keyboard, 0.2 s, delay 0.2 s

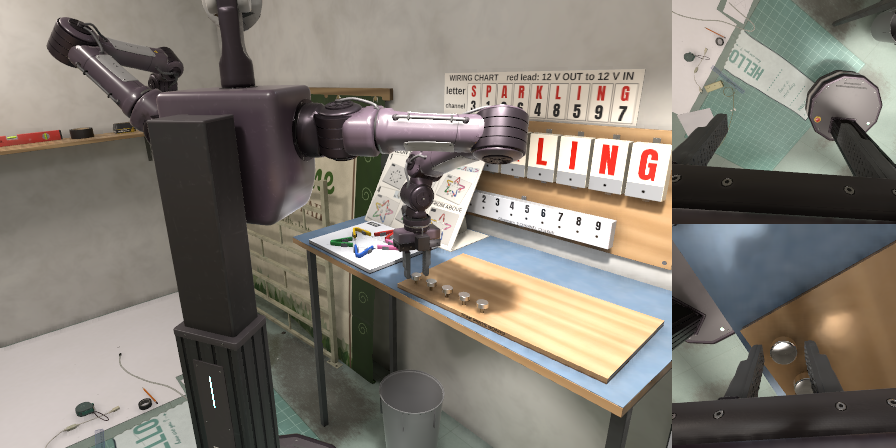R 182 524 1071, 0 100 -1, 97 0 24, 40. L -530 240 1439, 0 100 0, 92 0 -40, 110. Base. Camera 571, -2 33 94, 100 5 0

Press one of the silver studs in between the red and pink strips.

R> a1 q1 x40
